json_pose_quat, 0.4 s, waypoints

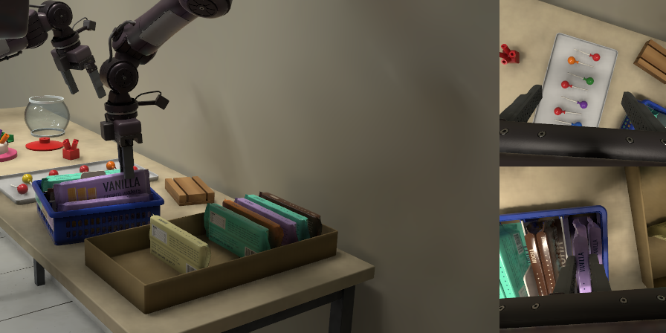R 298 -187 134, 6 -3 -100, -38 -92 0, 18. L 451 161 241, 37 -6 -93, -2 -100 6, 110. Base. Camera -587 -1284 564, 73 62 -28, 66 -75 4
{"right": {"position": [0.298, -0.187, 0.134], "rotation": [0.009, 0.980, -0.196, 0.034], "gripper": 0.018}, "left": {"position": [0.451, 0.161, 0.241], "rotation": [0.032, 0.981, -0.001, 0.189], "gripper": 0.110}, "base": [0.000, 0.000, 0.000]}

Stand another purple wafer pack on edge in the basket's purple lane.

{"right": {"position": [0.295, -0.190, 0.101], "rotation": [0.007, 0.980, -0.195, 0.033], "gripper": 0.015}, "left": {"position": [0.450, 0.161, 0.241]}}
